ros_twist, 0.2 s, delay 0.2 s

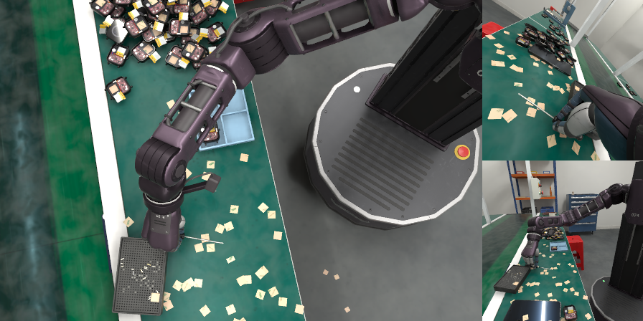R 593 -321 24, -3 9 -100, 94 35 0, 0, tips 12 30 105, 13 47 106, 5 37 57, -8 34 52, -17 33 47. Camera 570 -198 895, -18 -12 -98, -55 84 0

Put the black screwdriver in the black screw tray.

twist: {linear: {x: 0.055, y: -0.015, z: 0.061}, angular: {x: 0.00, y: 0.00, z: -0.54}}
gripper: {position: 0.000}
thumb: {thumb_x: 0.000, thumb_y: 0.000, thumb_z: 0.000}
index: {index_x: 0.000, index_y: 0.000, index_z: 0.000}
middle: {middle_x: 0.000, middle_y: 0.000, middle_z: 0.000}
ring: {ring_x: 0.000, ring_y: 0.000, ring_z: 0.000}
little: {little_x: 0.000, little_y: 0.000, little_z: 0.000}
